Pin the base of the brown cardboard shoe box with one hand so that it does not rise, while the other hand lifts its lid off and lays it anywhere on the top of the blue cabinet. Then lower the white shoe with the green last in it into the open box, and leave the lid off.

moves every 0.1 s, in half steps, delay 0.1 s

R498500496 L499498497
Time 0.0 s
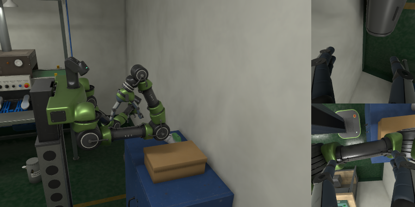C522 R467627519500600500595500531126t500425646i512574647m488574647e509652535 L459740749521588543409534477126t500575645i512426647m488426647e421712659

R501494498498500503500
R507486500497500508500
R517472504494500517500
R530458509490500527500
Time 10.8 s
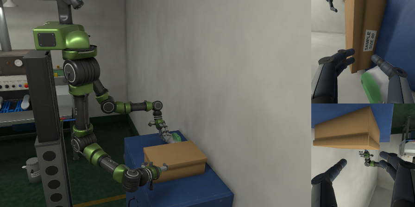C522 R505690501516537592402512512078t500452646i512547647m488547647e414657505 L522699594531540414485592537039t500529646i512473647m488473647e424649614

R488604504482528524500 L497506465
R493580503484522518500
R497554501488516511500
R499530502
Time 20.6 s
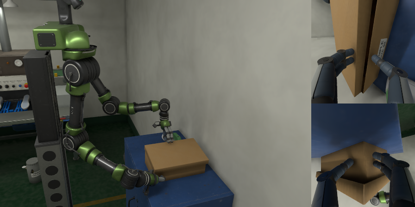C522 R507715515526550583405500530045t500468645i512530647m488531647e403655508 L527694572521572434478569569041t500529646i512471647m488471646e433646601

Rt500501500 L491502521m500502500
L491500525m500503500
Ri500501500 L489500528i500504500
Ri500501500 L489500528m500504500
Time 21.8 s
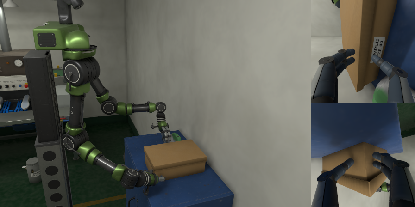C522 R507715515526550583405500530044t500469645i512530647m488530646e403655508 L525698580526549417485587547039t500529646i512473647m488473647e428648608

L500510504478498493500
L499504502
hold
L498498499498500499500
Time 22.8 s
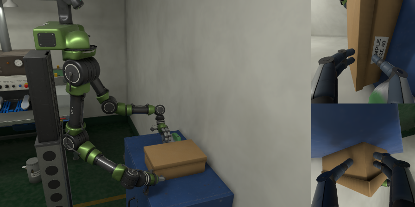C522 R507715515526550583405500530049t500466645i512533647m488532646e403655508 L525700581528537412489593535039t500529646i512473647m488473647e427648610

R502492511
R502492511
R503494509
R502494508500498500500
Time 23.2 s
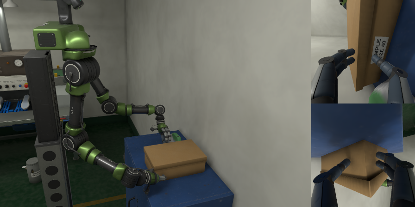C522 R508714516525550583404500529061t500460645i512538647m488538646e403655507 L525700581528537412489593536039t500529646i512473647m488473647e427648610

hold
hold
hold
L501500487
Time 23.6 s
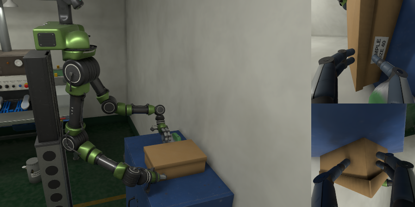C522 R508713517525550583404500529061t500460645i512538647m488538646e403655507 L525700581528537412489593536039t500529646i512473647m488473647e427648610

L505500474
L509500468500498500500
L507500471
L506500480
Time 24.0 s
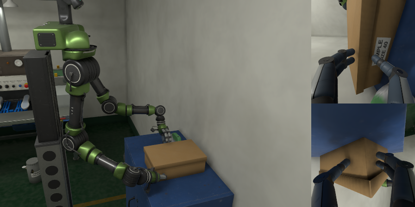C522 R508713517524550583404500529061t500460645i512538647m488538646e403655507 L526700578528537412488593536039t500529646i512473647m488473647e428648609

hold
L499498497
hold
hold
R497500501t500505500i500495500m500495500 Lt500495500i500505500m500506500
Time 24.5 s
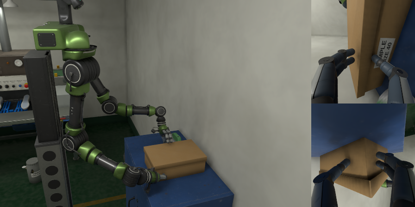C522 R508713517524550583404500529061t500460645i512538647m488538646e403655507 L527700575529537412488593535039t500529646i512473647m488473647e428648608

R497502501
Rt500500501i500495500 Lt500499500i500505500m500506500
R497502501t500498500i500495500m500501500 Lt500502500i500505500m500506500
R500502500i500495500 Li500505500m500506500
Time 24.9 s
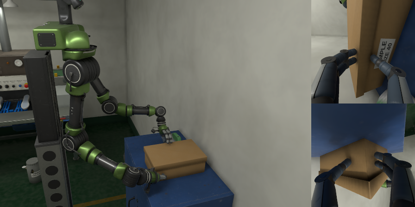C522 R508714517524550583404500529055t500462646i512534647m488535646e403655507 L527700575529537412488593535032t500526646i512477647m488478647e428648608

R500504500i500495500 Li500505500m500506500
Ri500495500 Li500505500m500503500
R497502501i500495500 Li500506500m500501499
R497502501i500495500 Lt500495499i500504499m500506498
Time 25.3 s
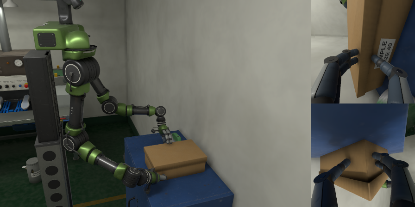C522 R508714517524550583404500529055t500461645i512528647m488536646e403655506 L527700575529537412488593535030t500529646i512482647m488482648e428648608

Ri500495500 Lt500486496i500510496m500512496
Rt500501500i500500499m500499500 Lt500478492i500516493m500518493
Ri500501500 Lt500478491i500518492m500519492
Lt500485495i500514495m500517494
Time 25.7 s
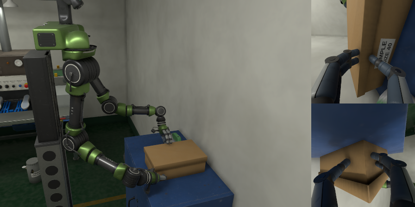C522 R508715517524550583404500529053t500461645i512526646m488536646e403655506 L527700576529537412488593535018t500520643i512485646m488485646e428648608

Rt500502500
Ri500499500 L497500498t500487496i500514495
L497488498t500486495i500515494m500517493
L497474498t500485494
L498452499t500483494i500515494m500518493
L498436499t500481493i500515494
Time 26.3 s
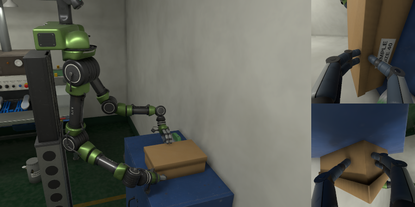C522 R508715517525550583404500529053t500462645i512527647m488536646e403655506 L527699576529538412488593536017t500521643i512486646m488486646e428648608

Rm500499500 L497426501
L496426500t500479491
L498446499
L498468499
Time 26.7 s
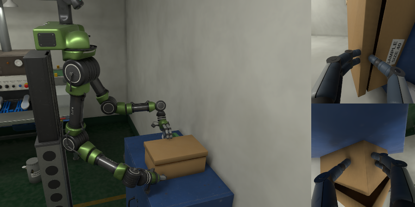C522 R508715517525550583404500529052t500462645i512526647m488535646e403655507 L527688576529538412488593536017t500521644i512487646m488487646e427649608

Rt500501500
hold
Ri500499500m500499500
hold
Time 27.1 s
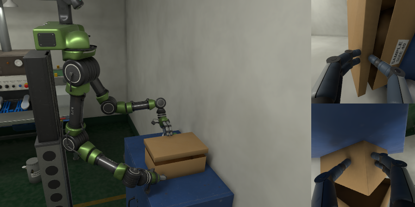C522 R508715517524550583404500529051t500463645i512526647m488535646e403655506 L527685575529538412488593536017t500521644i512487646m488487646e427649608

Rt500501500i500505500 L496498502
L489496510
L479494518500498500500
L462492533500494500500
Rt500501500 L445490545501490498500
